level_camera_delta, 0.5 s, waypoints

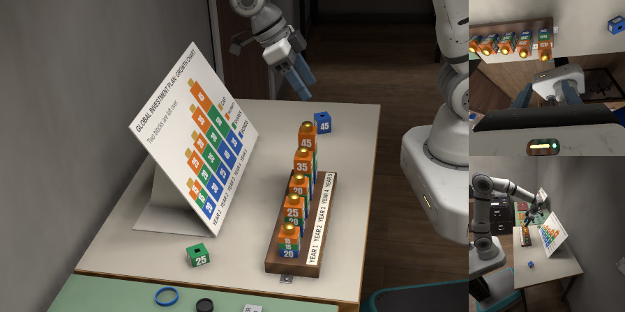R 101 596 1176, 48 87 -12, 24 0 97, 60. Base. Camera 861, -5 54 84, 100 8 0

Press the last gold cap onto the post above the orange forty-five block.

R499477500500500500500 B500500500
